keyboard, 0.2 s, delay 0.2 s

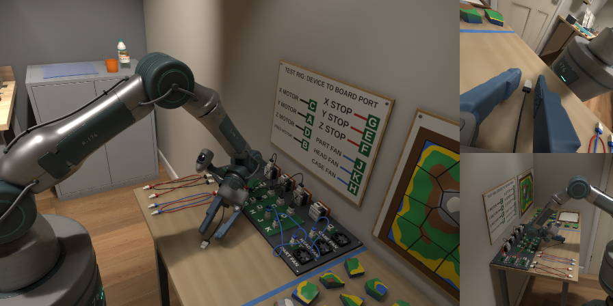R -39 588 614, -45 45 -77, -89 -17 42, 29. Base. Camera 628, 2 49 87, 100 -5 0

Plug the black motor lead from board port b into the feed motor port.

> a2 f4 s3 x7
